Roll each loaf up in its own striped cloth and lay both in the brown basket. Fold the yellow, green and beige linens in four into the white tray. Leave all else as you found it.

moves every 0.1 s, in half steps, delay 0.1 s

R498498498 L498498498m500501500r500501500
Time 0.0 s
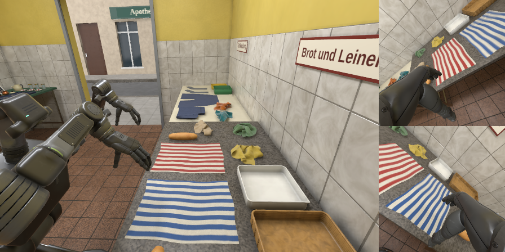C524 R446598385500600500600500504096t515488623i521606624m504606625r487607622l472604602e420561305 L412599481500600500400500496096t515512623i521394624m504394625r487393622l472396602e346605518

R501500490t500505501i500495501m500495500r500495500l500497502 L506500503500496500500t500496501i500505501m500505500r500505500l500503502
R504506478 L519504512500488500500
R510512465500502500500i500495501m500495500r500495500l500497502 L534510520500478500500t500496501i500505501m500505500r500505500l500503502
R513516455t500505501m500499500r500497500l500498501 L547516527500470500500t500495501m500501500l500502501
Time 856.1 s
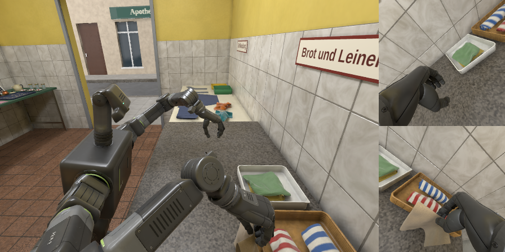C524 R538606327514599499599486494000t516536624i521551626m505550625r487547622l473549609e450581277 L530606450507600499401507509034t515478624i521429625m504429625r487428622l473426609e465582520

L540510426500492502500e555478436
L540510426500494502500e554486433
L542516428500494502500e554494427
L544516428500492502500e548490425
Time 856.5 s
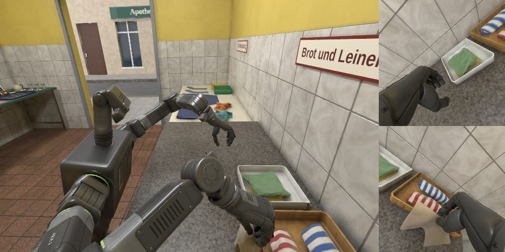C524 R538607327514599499599486494000t516536624i521551626m505550625r487547622l473549609e450581277 L539609434505600500400505503034t515478624i521429625m504429625r487428622l473426609e477578505

L546518431500492502500
L548520433500492500500
L551530437500492502500
L552530443498492502500
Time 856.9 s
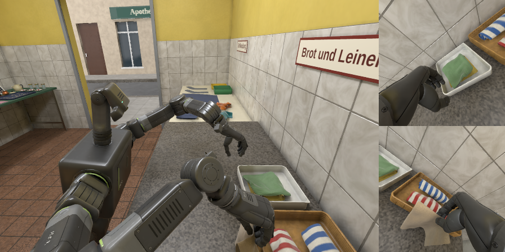C524 R538607327514599499599486494000t516536624i521551626m505550625r487547622l473549609e450580277 L550614419503600501400503497034t515478624i521429625m504429625r487428622l473426609e486578488

L549536455498492502500
L542538468500492504500
L532532479
L522524486500496500500
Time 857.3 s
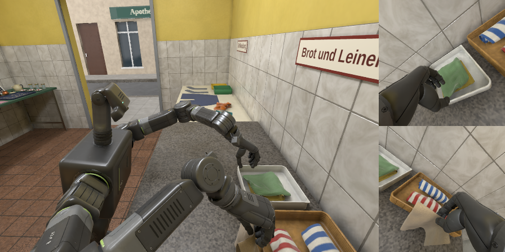C524 R538607327514599499599486494000t516536624i521551626m505550625r487547622l473549609e450580277 L560622411500600500400500492034t515478624i521429625m504429625r487428622l473426609e491583476

L511512493
hold
hold
hold
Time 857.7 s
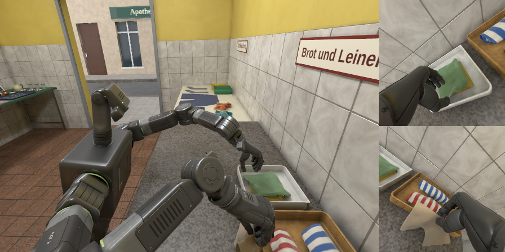C524 R538606327514599499599486494000t516536624i521551626m505550625r487547622l473549609e450580277 L561624410500600500400500491034t515478624i521429625m504429625r487428622l473426609e492584474

hold
hold
L497498506
L497496508
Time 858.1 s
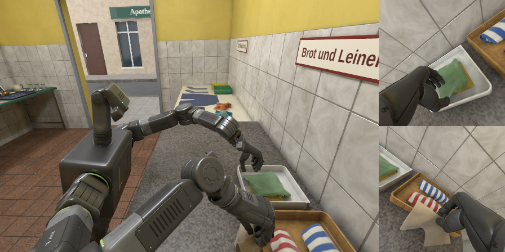C524 R538607327514599499599486494000t516536624i521551626m505550625r487547622l473549609e450580277 L561624410500600500400500491034t515478624i521429625m504429625r487428622l473426609e492584474

hold
hold
L498498502
Lt500502500i500498500m500498500r500498500l500498500
